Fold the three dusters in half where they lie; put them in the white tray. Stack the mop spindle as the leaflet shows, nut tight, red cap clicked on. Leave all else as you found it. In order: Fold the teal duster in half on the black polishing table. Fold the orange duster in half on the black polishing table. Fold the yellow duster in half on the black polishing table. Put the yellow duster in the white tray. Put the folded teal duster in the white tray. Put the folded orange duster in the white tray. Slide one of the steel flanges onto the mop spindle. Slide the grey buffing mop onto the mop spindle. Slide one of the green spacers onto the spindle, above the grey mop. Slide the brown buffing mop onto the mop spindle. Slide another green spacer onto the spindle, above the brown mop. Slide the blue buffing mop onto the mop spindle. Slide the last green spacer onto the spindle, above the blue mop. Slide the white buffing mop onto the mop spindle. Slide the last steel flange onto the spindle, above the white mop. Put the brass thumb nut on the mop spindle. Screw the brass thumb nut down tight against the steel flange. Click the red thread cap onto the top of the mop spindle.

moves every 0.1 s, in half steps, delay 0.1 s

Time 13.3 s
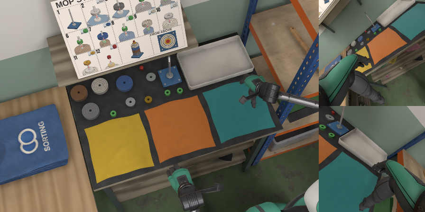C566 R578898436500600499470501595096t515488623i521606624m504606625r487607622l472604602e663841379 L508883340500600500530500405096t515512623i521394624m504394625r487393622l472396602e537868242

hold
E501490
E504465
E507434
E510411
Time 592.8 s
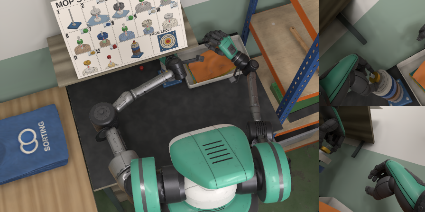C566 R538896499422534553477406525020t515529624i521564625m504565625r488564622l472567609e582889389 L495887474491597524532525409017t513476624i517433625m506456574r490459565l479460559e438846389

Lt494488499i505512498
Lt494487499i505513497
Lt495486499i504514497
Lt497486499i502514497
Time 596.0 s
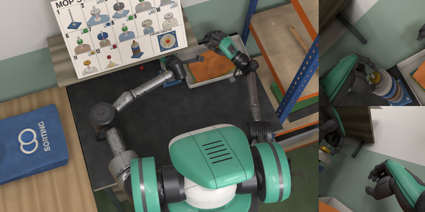C566 R538896499422534553477406525020t515529624i521564625m504565625r488564622l472567609e582889389 L495887474491597524532526409023t507481625i522429626m506456574r490459565l479460559e438846389

Lt508497499i493504499
L500500500t504490498i499510498
Lt502486498i501512498
Lt499489498i502511498
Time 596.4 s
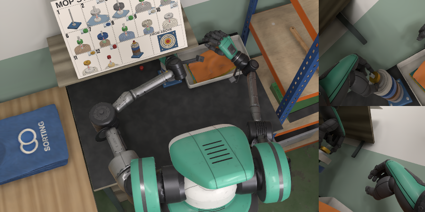C566 R538896499422534553477406525020t515529624i521564625m504565625r488564622l472567609e582889389 L495887474491597524532526409017t514477624i515433625m506456574r490459565l479460559e438846389

hold
Lt498491499
Li502510498
Lt498491499
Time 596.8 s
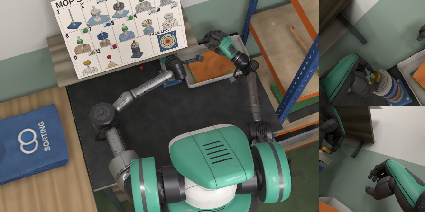C566 R538896499422534553477406525020t515529624i521564625m504565625r488564622l472567609e582889389 L495887474491597524533525409017t513476624i516433626m506456574r490459565l479460559e438846389

Lt498491498i503510497
Lt498490498
Lt498490498
Li501510497
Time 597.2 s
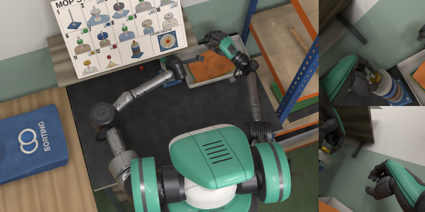C566 R538896499422534553477406525020t515529624i521564625m504565625r488564622l472567609e582889389 L495887474491597524533525409016t511476624i519434626m506456574r490459565l479460559e438846389

Lt498502500i501499500
Lt498505500i502496500
Lt498506500i501496500
Lt501505500i500497500
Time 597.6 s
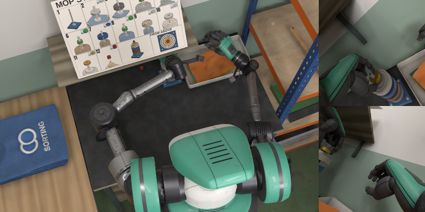C566 R538896499422534553477406525020t515529624i521564625m504565625r488564622l472567609e582889389 L495887474491597524533525409022t509480624i521430626m506456574r490459565l479460559e438846389

Lt503503500i497498500
Lt505501500i495499500
Lt505500500i495499500
Lt503497500i497503500
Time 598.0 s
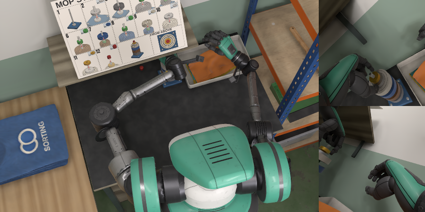C566 R538896499422534553477406525020t515529624i521564625m504565625r488564622l472567609e582889389 L495887474491597524532526409025t513482624i516428626m506456574r490459565l479460559e438846389

Lt502492500i500508499
Lt501487499i501513498
Lt499487498i502512498
hold
